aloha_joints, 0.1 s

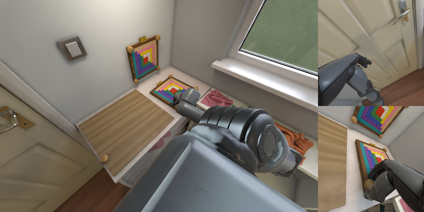R joints -43 34 13 127 11 -60 49, 317 -508 41, -1 -1 -100, 75 -66 0, 38, tips 17 19 123, 26 73 124, 6 74 125, -13 40 64. L joints 1 45 24 119 49 -90 5, 495 471 236, 0 0 -100, -100 0 0, 96, tips 17 13 122, 29 -106 123, 6 -107 125, -18 -107 121. Torso joints 690. Base. Head -50 51. Camera 99 -59 639, 40 -49 -78, -77 -64 0
[0.012, 0.788, 0.412, 2.069, 0.862, -1.567, 0.093, 1.00, 0.017, 0.013, 0.122, 0.029, -0.106, 0.123, 0.006, -0.107, 0.125, -0.018, -0.107, 0.121, -0.751, 0.598, 0.219, 2.221, 0.186, -1.043, 0.861, 0.40, 0.017, 0.019, 0.123, 0.026, 0.073, 0.124, 0.006, 0.074, 0.125, -0.013, 0.040, 0.064, 0.690, 0.000, 0.000, 0.000, -0.878, 0.888]

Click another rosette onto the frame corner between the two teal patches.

[0.012, 0.788, 0.412, 2.069, 0.862, -1.566, 0.093, 1.00, 0.017, 0.013, 0.122, 0.029, -0.106, 0.124, 0.006, -0.107, 0.125, -0.018, -0.107, 0.121, -0.756, 0.606, 0.234, 2.241, 0.202, -1.061, 0.859, 0.40, 0.017, 0.019, 0.123, 0.026, 0.073, 0.124, 0.006, 0.075, 0.124, -0.013, 0.040, 0.066, 0.690, 0.000, 0.000, 0.000, -0.876, 0.888]
